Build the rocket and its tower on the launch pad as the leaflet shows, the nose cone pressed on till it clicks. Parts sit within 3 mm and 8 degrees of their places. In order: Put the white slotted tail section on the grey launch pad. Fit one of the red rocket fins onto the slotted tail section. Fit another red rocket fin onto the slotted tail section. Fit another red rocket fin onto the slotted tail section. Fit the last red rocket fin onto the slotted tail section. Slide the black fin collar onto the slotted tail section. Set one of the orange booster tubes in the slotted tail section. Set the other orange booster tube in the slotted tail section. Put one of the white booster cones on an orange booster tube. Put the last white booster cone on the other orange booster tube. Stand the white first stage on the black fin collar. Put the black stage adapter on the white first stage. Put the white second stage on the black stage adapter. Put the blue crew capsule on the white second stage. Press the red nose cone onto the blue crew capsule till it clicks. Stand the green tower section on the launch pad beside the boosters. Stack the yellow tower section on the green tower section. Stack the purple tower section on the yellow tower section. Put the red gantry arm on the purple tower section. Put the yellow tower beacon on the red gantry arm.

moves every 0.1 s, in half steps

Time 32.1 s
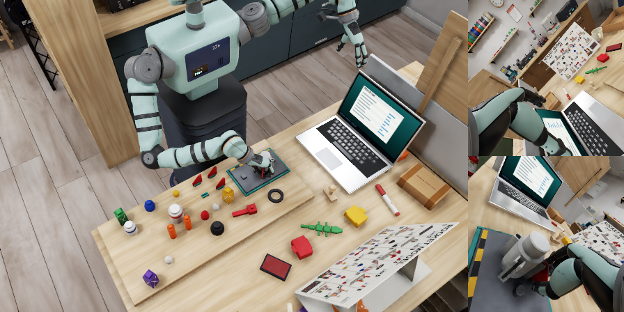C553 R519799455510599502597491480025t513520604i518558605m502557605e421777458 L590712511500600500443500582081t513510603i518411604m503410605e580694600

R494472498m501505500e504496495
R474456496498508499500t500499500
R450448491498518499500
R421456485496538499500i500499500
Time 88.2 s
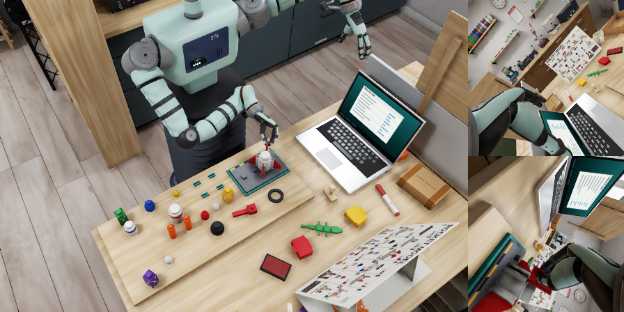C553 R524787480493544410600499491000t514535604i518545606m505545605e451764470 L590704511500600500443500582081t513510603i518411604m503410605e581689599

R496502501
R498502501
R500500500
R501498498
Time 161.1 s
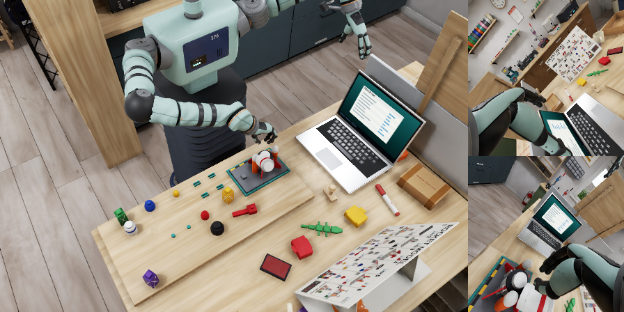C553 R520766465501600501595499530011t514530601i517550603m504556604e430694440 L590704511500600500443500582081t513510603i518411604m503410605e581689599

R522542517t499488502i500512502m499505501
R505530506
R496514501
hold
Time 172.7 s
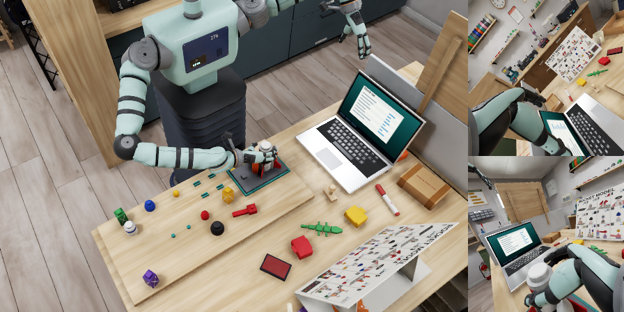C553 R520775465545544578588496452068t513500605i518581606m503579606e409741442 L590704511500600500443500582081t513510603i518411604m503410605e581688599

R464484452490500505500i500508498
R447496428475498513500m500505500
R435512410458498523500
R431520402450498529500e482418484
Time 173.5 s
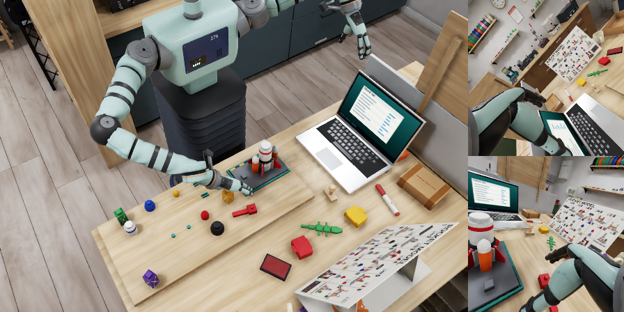C553 R494783426520591536590497457081t513489603i517585605m503589606e399715438 L590704511500600500443500582081t513510603i518411604m503410605e581689599

R434530407443496529500
R440532415453498524500
R450528429466498515500
R465522450481498509500
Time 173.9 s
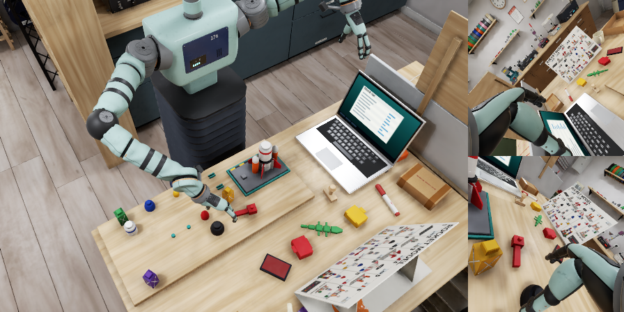C553 R481790406504600503592497460081t513489603i517586605m503589606e399711438 L590704511500600500443500582081t513510603i518411604m503410605e581689599

R477516472493500504500
R489508488
R497500497
hold
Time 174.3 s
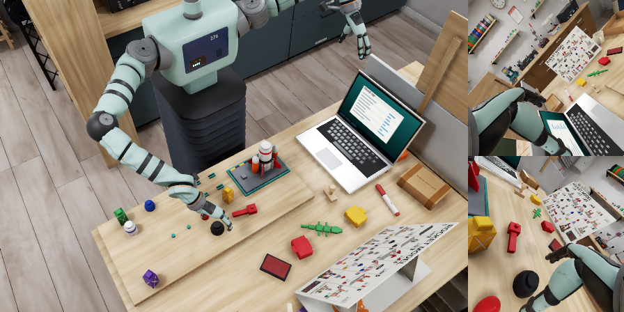C553 R478793402503600499592497460081t513489603i517586605m503589606e398713438 L590704511500600500443500582081t513510603i518411604m503410605e581689599

hold
hold
hold
R501498502
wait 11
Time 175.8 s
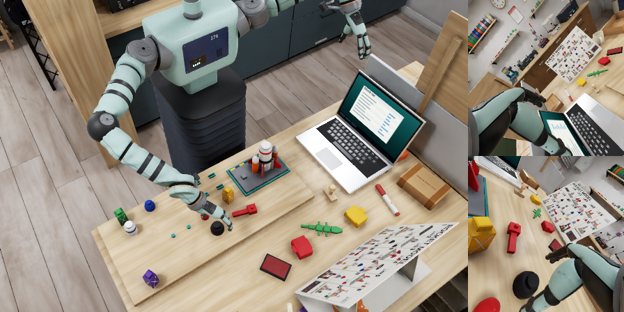C553 R479793402503600499592497460081t513489603i517587605m503589606e399713438 L590704511500600500443500582081t513510603i518411604m503410605e581689599

hold
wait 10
R498516501t500506502i500499501m500499500
R498534501t500513502i500493501m500493500
R499540502t500516501i500488500m500488499
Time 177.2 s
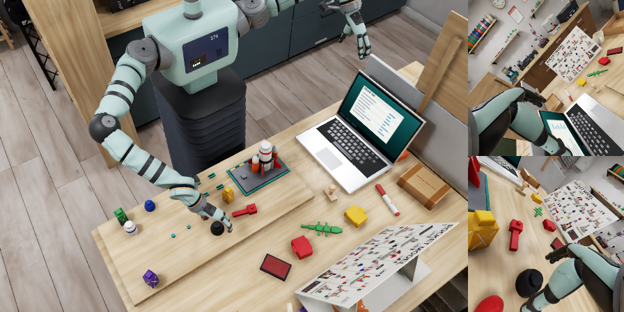C553 R479797402503600500592497460079t513494604i517585605m503587606e400716438 L590704511500600500443500582081t513510603i518411604m503410605e581689599

R499540502i500489500m500489500
R499532502t500509500i500490500m500489500
R498520501t500511500i500489500m500488500
Rt500507500i500490500m500488500e509500498
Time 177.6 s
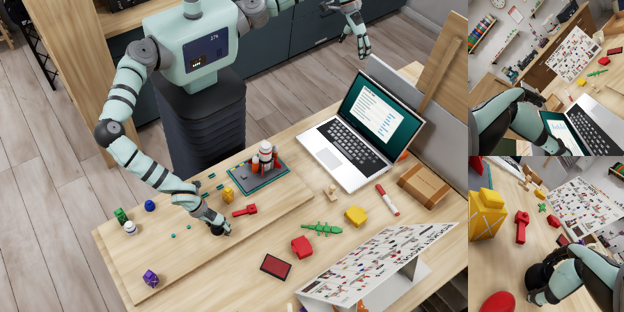C553 R479805402503600500592498460050t513509605i517570606m503572605e402721438 L590704511500600500443500582081t513510603i518411604m503410605e581689599

Rt500505500i500496500m500495500
Rt500499500i500501500m500495500
Rt500506499i500496499m500499499
R498494501t501513498i500491499m500497499
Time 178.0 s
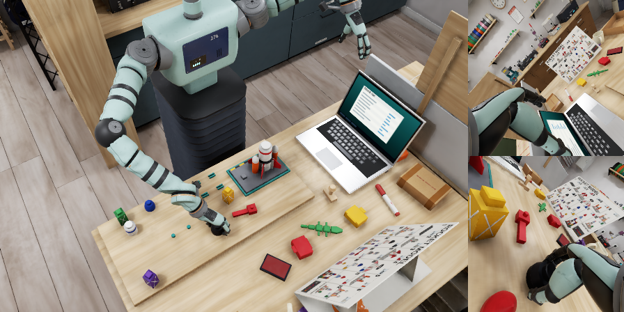C553 R479805402503600499592497460044t513511605i517568606m503566605e402720438 L590704511500600500443500582081t513510603i518411604m503410605e581689599

R499480502t501519497i500488499m500496499
R503460509i500489498
R518434530500498500500t501519497i500487498m501493499
R534416554500496500500
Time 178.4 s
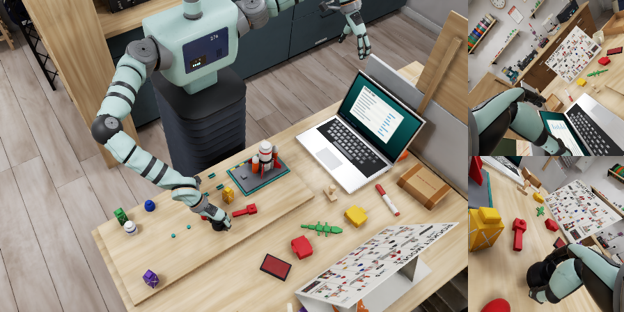C553 R480796404503600499592497461041t512513605i518567605m503566605e401714438 L589704511500600500443500582081t513510603i518411604m503410605e581689599

R546416575499492502500i499487498
R557422588499490502500
R563432596500490500500
R564438601502490501500
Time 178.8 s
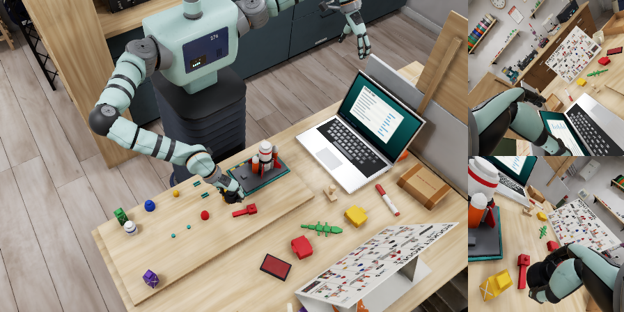C553 R493780422502600498594497467041t512513605i518567605m504566605e403705438 L590704511500600500443500582081t513510603i518411604m503410605e581689599

R566444601502490501500
R568450602501490498500
R567456604501490498500
R567460604500490500500e581480501
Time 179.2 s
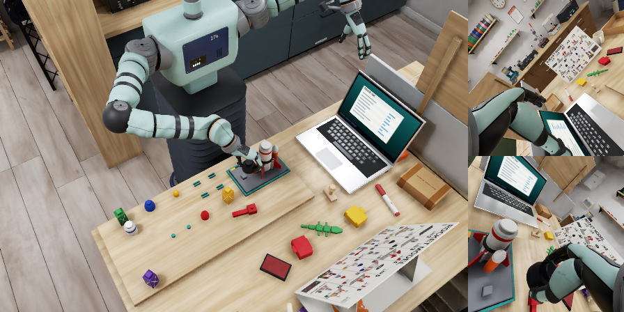C553 R508769445503600499596497474041t512513605i518567605m504566605e415701437 L590704511500600500443500582081t513510603i518411604m503410605e581689599

R566470601500490500500e586482507
R560480593502492501500
R542496567
R522510538501498498500t503519496m500494499
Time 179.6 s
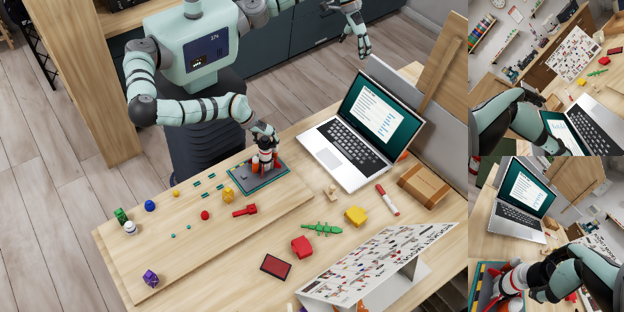C553 R521765464502600499598498479041t512513605i518567605m504566605e432699439 L590704511500600500443500582081t513510603i518411604m503410605e581689599

R506508516
R496500505
hold
hold
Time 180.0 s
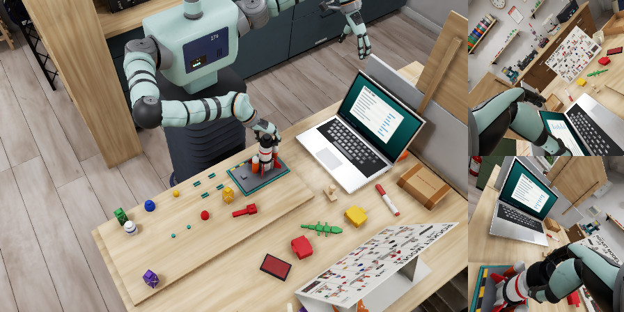C553 R522767466503600500598497479041t514513605i518567605m504566605e434701440 L590704511500600500443500582081t513510603i518411604m503410605e581689599

Rt500518497
hold
hold
R496498499
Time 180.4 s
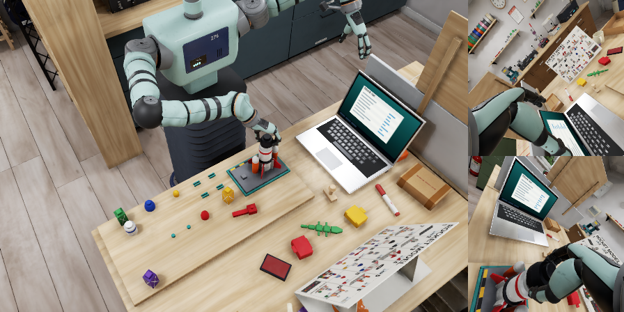C553 R522767466503600500598497479041t513513605i518567605m504566605e434701440 L590704511500600500443500582081t513510603i518411604m503410605e581689599

hold
hold
hold
hold
R496498501
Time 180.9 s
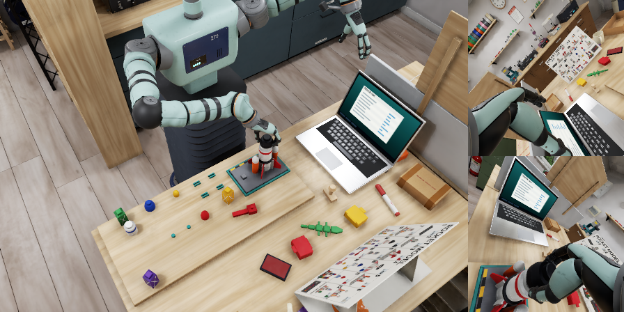C553 R522767466503600500598497479041t513512605i518567605m504566605e434701440 L590704511500600500443500582081t513510603i518411604m503410605e581689599

R495500503498500501500
R495500503
R496502501498500501500
R496504501
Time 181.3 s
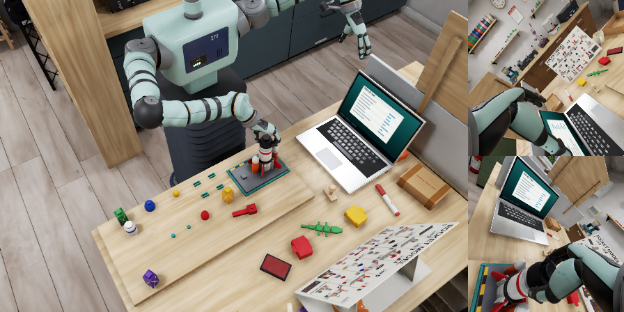C553 R521768466502600498598498479041t513512605i518567605m504566605e435701440 L590704511500600500443500582081t513510603i518411604m503410605e581689599

R496504501
R498504501
R498504499
R496506499
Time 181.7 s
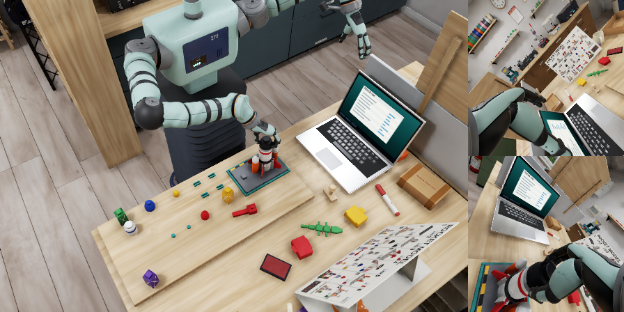C553 R521770466501600498598498479041t513512605i518567605m504566605e435702440 L590704511500600500443500582081t513510603i518411604m503410605e581689599

R496506499
R496504499
R496504501
R498504501
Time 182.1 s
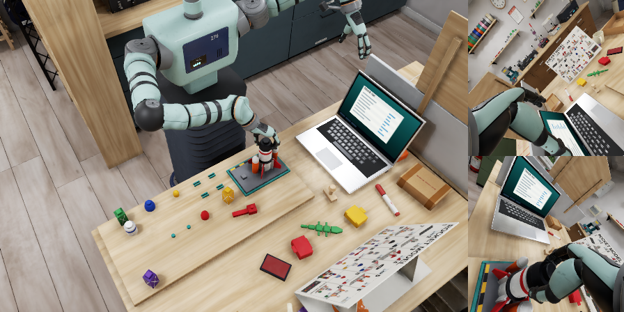C553 R521771466501600498598498479041t513513605i518567605m504566605e435703439 L590704511500600500443500582081t513510603i518411604m503410605e581689599

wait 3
Rt501514498i500491499m500496499
R496496501t500505500i500496500m500498500
Rt500499500i500501500m500501500
Rt500499500i500501500
Rt500499500i500502500m500502500
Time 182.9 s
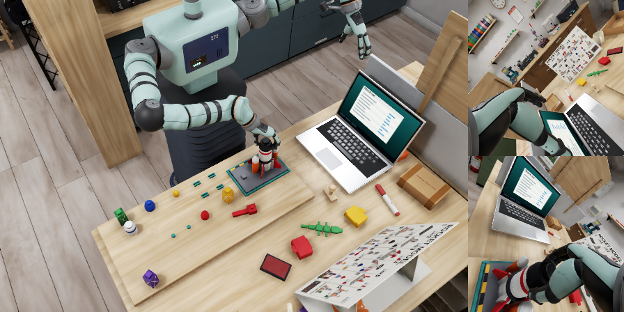C553 R521771466501600498598498479046t513510605i518569605m503568605e435704439 L590704511500600500443500582081t513510603i518411604m503410605e581689599

Rt500498500i500502500m500503500
R498496501t500495500i500505500m500505500
R498484499t500490500i500510500m500510500
R494466498t500486500i500514500m500514500
R474444488501506498500t500487500i500512500m500513500
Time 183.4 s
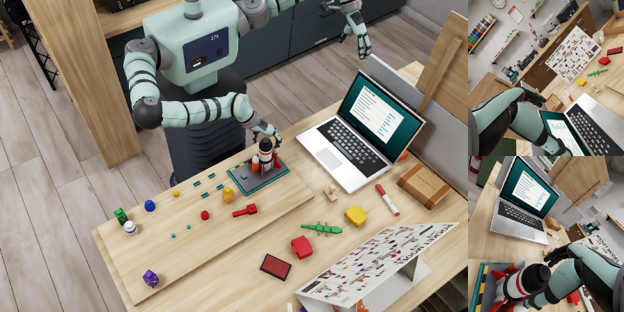C553 R520766465502600498598498479070t513498605i518582606m503580606e434701439 L590704511500600500443500582081t513510603i518411604m503410605e581689599

R449430474501514498500
R420444459502526501500
R397468446502540499500
R386490441502550499500
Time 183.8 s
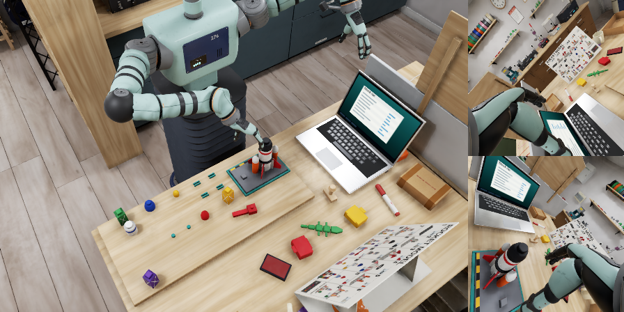C553 R502757455503600499590496456080t513493604i518586605m503585606e416693439 L590704511500600500443500582081t513510603i518411604m503410605e581689599

R383506438502556501500e405486511
R385516438499558502500
R387520439499558502500
R387522439499558502500
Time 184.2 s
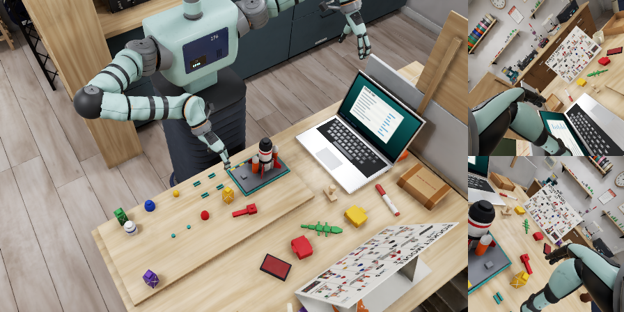C553 R477761441503600498563497422080t513493604i518586605m503585606e395692442 L590704511500600500443500582081t513510603i518411604m503410605e581689599

R384528440499560502500
R384532440499560502500
R386534441499560504500
R389534439499558504500e453504524
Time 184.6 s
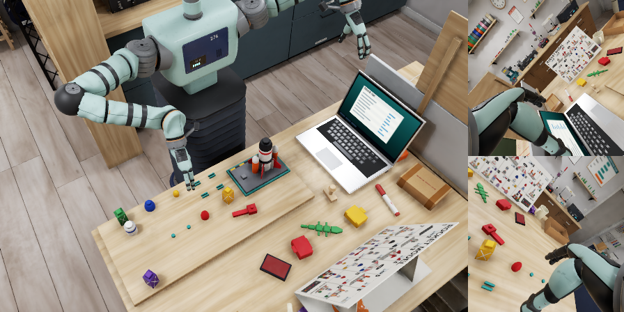C553 R453768428501600498523498403080t513493604i518586605m503585606e380694447 L589703511500600500443500582081t513510603i518411604m503410605e581689599

R389536439499558502500e460504523
R388538441499560502500e467508519
R388540441499560502500e475510515
R388542441498556501500e479510513
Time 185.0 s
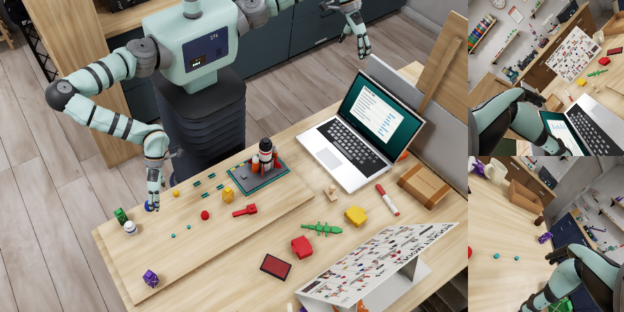C553 R429777414500600498479498402080t513493604i518586605m503585606e371696452 L590704511500600500443500582081t513510603i518411604m503410605e581688599

R390544442498550501500
R395542446499540502500
R406540451499530502500
R431530465498518501500
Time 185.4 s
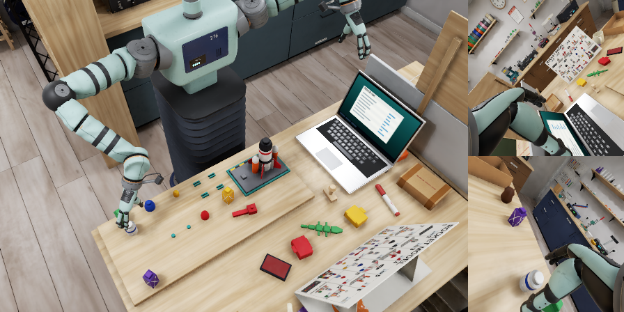C553 R408787402499600498453498412080t513493604i518586605m503585606e368698454 L589703511500600500443500582081t513510603i518411604m503410605e581689599

R456520480498508501500
R478510491
hold
hold
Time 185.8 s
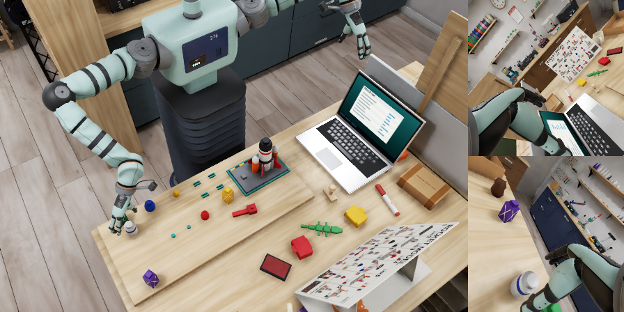C553 R404789400498600497452497412080t513493604i518586605m503585606e367699455 L589703511500600500443500582081t513510603i518411604m503410605e581689599

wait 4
R501496502
hold
hold
hold
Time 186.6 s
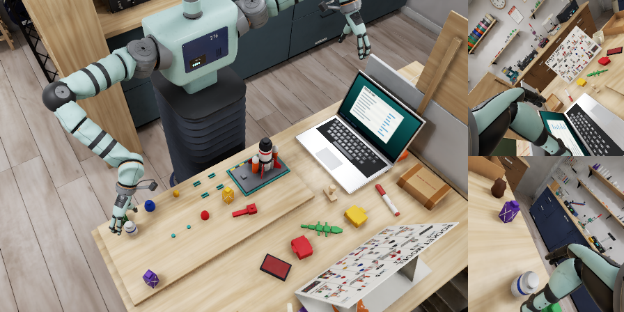C553 R404789400498600497452497412080t513493604i518586605m503585606e367699454 L589704511500600500443500582081t513510603i518411604m503410605e581689599

R499514502t500506500i500497500m500496500
R499530502t500512500i500491500m500490500
R499534502t500513500i500490500m500489500
R499532502t499512500i500490500m500489500
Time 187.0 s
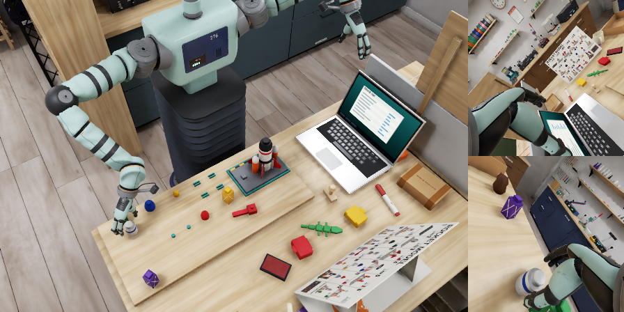C553 R404795400498600497452497412061t513503604i518577606m503577606e369702452 L589704511500600500443500582081t513510603i518411604m503410605e581689599

R499526502t499513500i500490500m500488500
R499516502t500513500i500490500m500488500
R499506502t500511500i500490500m500488500
Rt500503500i500490500m500494500
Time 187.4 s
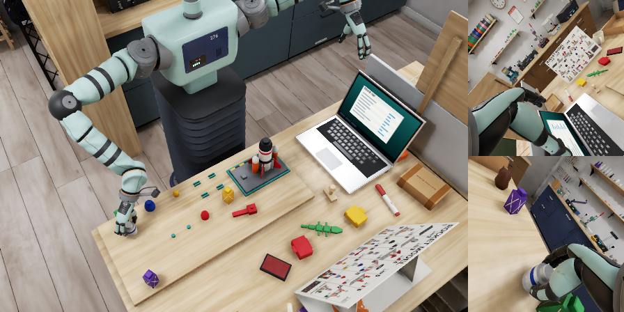C553 R404799400498600497452497412034t513517605i518564606m503562606e371704451 L589703511500600500443500582081t513510603i518411604m503410605e581689599

Rt500498500i500494500m500499500
Rt500505499i500497499m500498499
R499496502t501513497i499495498m500496498
R503484503t501510498i500498499m500498499
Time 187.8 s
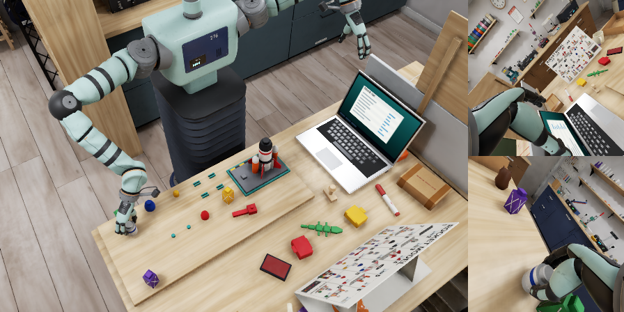C553 R404799400498600497452497412033t512517604i518562605m503561605e371704451 L589704511500600500443500582081t513510603i518411604m503410605e581689599

R514470508500498500500t501509498i500496499m500498499
R541458525500492500500t501510498i500494499m500496499e504478501
R571450542500484500500i499493499
R591446552500470500500t501511498i499492499
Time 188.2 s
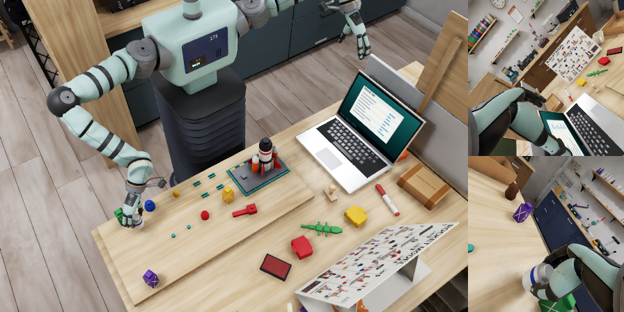C553 R413791405499600497458497410032t513518604i518563605m503562605e371701451 L589704511500600500443500582081t513510603i518411604m503410605e581689599

R600444557500458500500t501513498i499491499m501495499
R603444560500450500500t501514497i500490498
R603446560502446501500t501515497m501494499
R604448558502442501500e527484485
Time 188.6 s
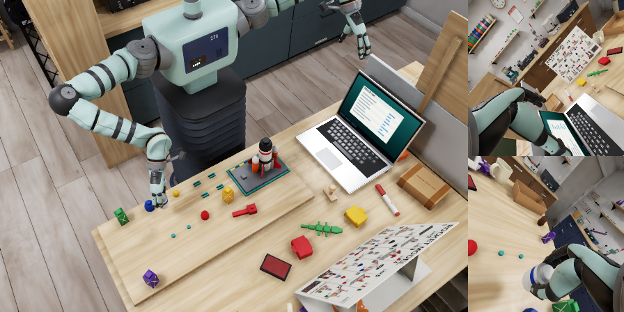C553 R436779418499600496492496400032t513518604i518562605m504561605e374698450 L590704511500600500443500582081t513510603i518411604m503410605e581689599

R606448559501440498500e530482484
R607448561501442498500e539484480
R607450561502442499500e548486479
R607450561502442499500e554484479
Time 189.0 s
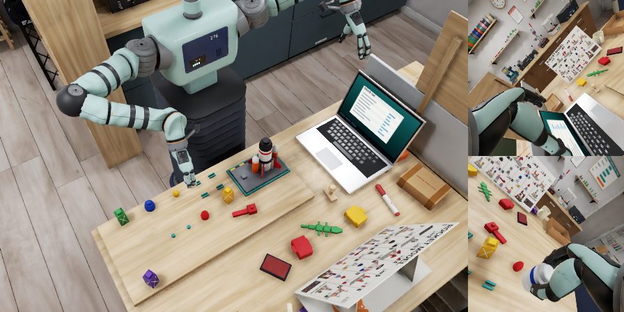C553 R459768431500600497536497407032t513518604i518562605m504561605e383694446 L590704511500600500443500582081t513510603i518411604m503410605e581689599

R607452561501442498500
R605454561501440498500
R607454561501440498500
R609456562501442498500
